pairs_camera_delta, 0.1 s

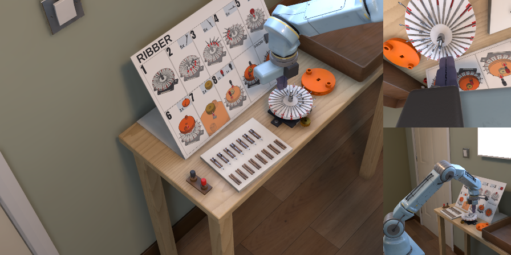R 235 -113 1441, 8 65 76, -86 43 -27, 0. Camera 1887, -8 -64 -77

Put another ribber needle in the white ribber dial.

position x=+1 y=+4 z=+9 rotation rx=+0.0 ry=-1.2 rz=-1.3 grip=-1
